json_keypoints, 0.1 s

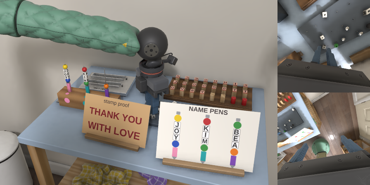R 718 -256 327, 0 0 -100, 0 -100 0, 110. L 762 163 50, 0 0 -100, -51 -86 0, 19. Camera 154 -184 553, 71 46 -54, 52 -85 -3
{"right": {"points": [717.8, -255.9, 447.5, 717.5, -191.0, 327.4, 717.5, -321.0, 327.6]}, "left": {"points": [762.2, 162.7, 169.5, 752.2, 145.7, 49.6, 772.1, 179.5, 49.5]}}

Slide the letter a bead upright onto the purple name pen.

{"right": {"points": [717.8, -256.1, 447.4, 717.5, -191.2, 327.3, 717.6, -321.2, 327.5]}, "left": {"points": [761.9, 162.9, 167.2, 752.0, 145.9, 47.2, 771.8, 179.7, 47.2]}}
